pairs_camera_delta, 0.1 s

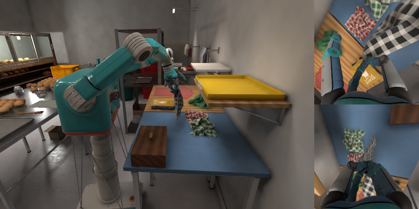R 110 -89 988, 32 89 32, -59 -8 80, 0, tips 0 -5 122, 4 0 124, 0 5 121, -8 0 122. L 134 -161 1177, 32 89 33, -11 38 -92, 0, tips 0 7 120, 76 0 122, 0 -3 117, -75 0 122. Base. Camera 567, -2 -93 -38

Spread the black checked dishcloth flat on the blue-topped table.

R: position x=+0 y=+0 z=+0 thumb thumb_x=+0 thumb_y=+28 thumb_z=-24 index index_x=-39 index_y=+0 index_z=-45 middle middle_x=+0 middle_y=-35 middle_z=-36 ring ring_x=+38 ring_y=+0 ring_z=-37 | L: position x=+0 y=+0 z=+0 thumb thumb_x=+0 thumb_y=-22 thumb_z=-18 index index_x=+0 index_y=+0 index_z=-1 middle middle_x=+0 middle_y=+27 middle_z=-27 ring ring_x=+0 ring_y=+0 ring_z=+0 | base forward=+0 left=+0 turn_left=+0.0
